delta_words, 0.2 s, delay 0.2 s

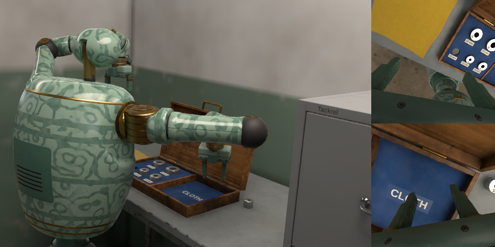R 129 544 1503, 5 98 20, 97 1 -26, 58. L -270 312 1818, 0 100 0, 81 0 -59, 110. Base. Camera 1474, 1 23 97, 100 -5 0

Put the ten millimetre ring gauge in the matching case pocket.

R right 86 down 1 near 51 tipaway 3 tipright 1 L right 0 B500500500
